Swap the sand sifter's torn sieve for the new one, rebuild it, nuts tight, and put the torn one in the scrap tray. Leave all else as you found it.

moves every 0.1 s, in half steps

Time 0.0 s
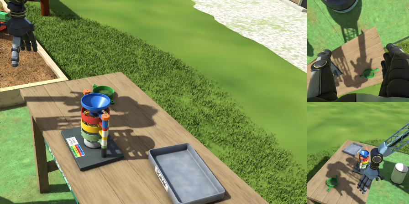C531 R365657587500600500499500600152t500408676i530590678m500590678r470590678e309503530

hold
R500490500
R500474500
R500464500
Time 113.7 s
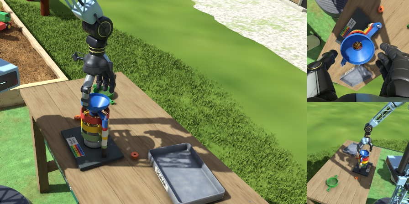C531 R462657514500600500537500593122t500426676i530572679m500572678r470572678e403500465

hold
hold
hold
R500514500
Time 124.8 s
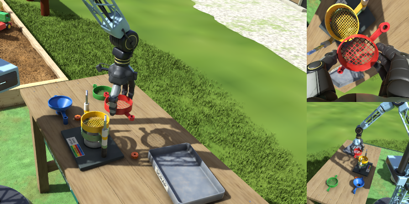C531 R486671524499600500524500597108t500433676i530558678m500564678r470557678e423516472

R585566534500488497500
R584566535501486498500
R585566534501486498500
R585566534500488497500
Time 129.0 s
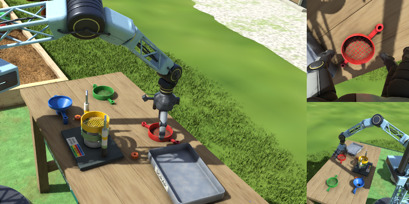C531 R534706543500600500500500600135t500419676i530625657m500577678r470625657e456571488

R484454498500502503500t500507500m500489500
R475460496502508504500t500506500m500489500
R470464497503514505500t500506500m500489500
R464468497504516508500t500507499m500489500
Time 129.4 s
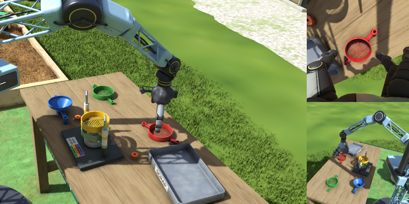C531 R529697543499600501505499600114t500427677i530625657m500564678r470625657e453562484

R459470494504516508500t500508499m500488500
R455474493504516508500t500508499m500488500
R452476493504516508500t500509500m500488500
R452476496504516508500t500509500m500488500
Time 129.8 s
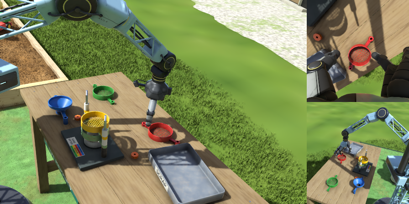C531 R519691542494600505518497598092t500435676i530625657m500550678r470625657e450554480

R452476496504516508500t500510500m500488500
R454474494504518508500t500510500m500495500
R454474494504518508500t500510500m500495500
R451476495504516508500t500509500m500496500
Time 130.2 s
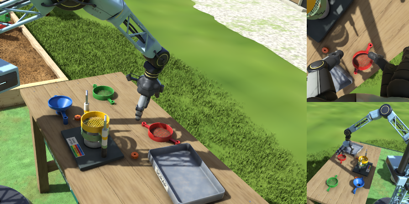C531 R509686541489599508530495595072t500446676i530625657m500541678r470625657e446546476

R452476493504516508500t500510500
R453476491504516508500t500511500
R454474494504516508500t500502500m500496499
R451476495504516508500t500507499i500496504m500487497r500498502
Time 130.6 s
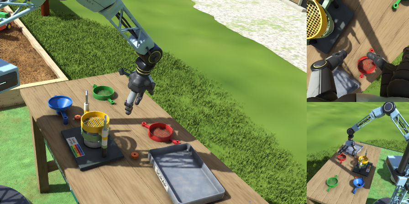C531 R499681539486598513542494591058t500456676i530625657m500537678r470625657e441538472

R451476495504516508500t500502500i500500501m500501500r500500499
R451476495504516508500t500505500m500503501
R452476493505516507500i500501499
R454474494505516507500i500501499r500505496
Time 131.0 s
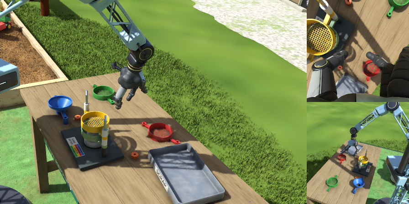C531 R488675538483597518553494584053t500459676i530623658m500536678r470620661e436531468

R452474493505516509500r500505496
R452476493505516509500i500503497
R451478495504516508500
R451476495504518508500
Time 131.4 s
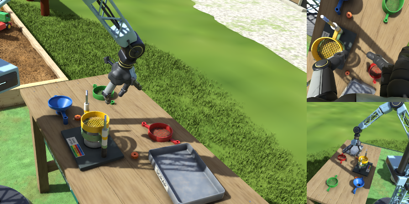C531 R478670537481595523564494577053t500461676i530623659m500536678r470625657e430524463

R452476496504516508500
R454476494504516508500
R452476493504516508500
R452476493504516508500
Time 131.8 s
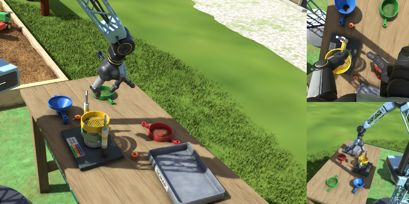C531 R467665536479594528573496568053t500461676i530622659m500536678r470625657e424518460

R452474493505516507500
R451476495504516508500
R451476495504516508500
R454478494504516508500
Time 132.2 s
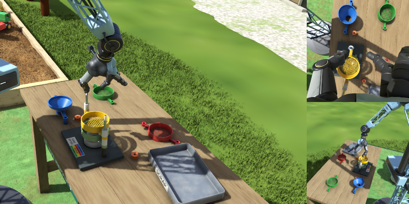C531 R457660535478592533581498559053t500461676i530622659m500536678r470625657e416511456

R457480494505516507500
R465496496503512505500
R480510497502506504500
R493512499
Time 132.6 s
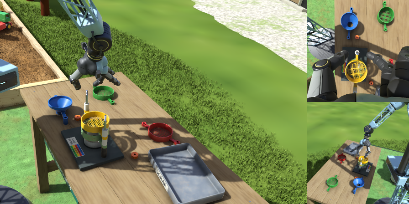C531 R449658534478590537586500551053t500461676i530622659m500536678r470625657e412509453

hold
hold
hold
R500500500
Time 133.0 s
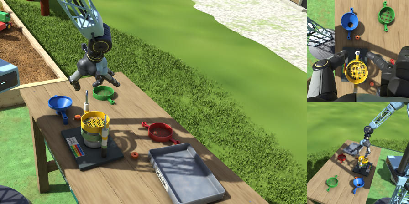C531 R449659534478590537586500551053t500461676i530622659m500536678r470625657e413509453

hold
hold
R500520500t500503500i500502498m500496500
R500542503t500507500m500495500
R500560503t500505500m500495500
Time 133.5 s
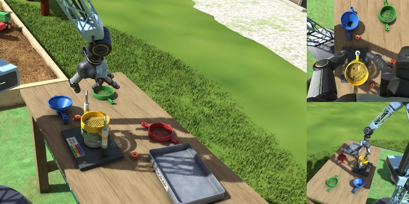C531 R449663534478590537586500551048t500463676i530622660m500534678r470625657e416512453

R500568500t500505500i500503497m500495500
R498570499t500505500m500495500
R500564500t500506500m500494500
R500550500t500509500m500492500
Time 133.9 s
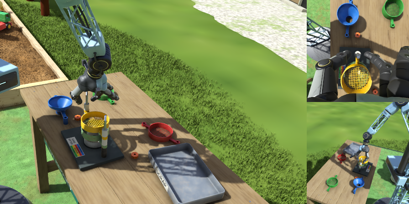C531 R449678535477590538586500551036t500469676i530621660m500528678r470625657e426521454

R498532499t500510500m500490500
R498516499t500502500m500498500
Rt500505499i500503498m500492498r500498502
R500500500t500501500i500504496m500498500r500499500
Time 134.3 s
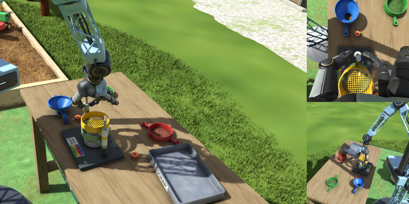C531 R449683535477590538586500551023t500475676i530621660m500521678r470625657e429524454

Rt500505500m500495500
Rt500501500m500499500
Rt500505498i500498502m500491496r500501499
R500496500t500510496i500493506m500483493r500499501
